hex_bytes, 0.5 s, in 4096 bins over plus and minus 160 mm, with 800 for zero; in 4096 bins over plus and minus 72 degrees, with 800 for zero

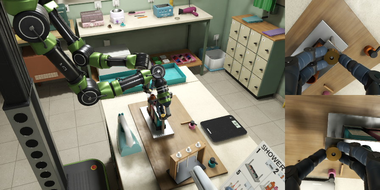R 83 839 955, 0 100 0, -45 0 89, 17, tips 0 -18 145, 12 16 146, -12 16 146. L 17 838 1188, -1 100 0, 56 0 83, 17, tips 0 18 145, 12 -17 147, -12 -14 146. Base. Camera 1006, -2 59 81, 100 3 0

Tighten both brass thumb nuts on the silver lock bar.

8087F87FA7F97FC996FC88008008008008008008007EF7F67F67FB7FB8087FC986FDA8008008008008157F9800800800800800800
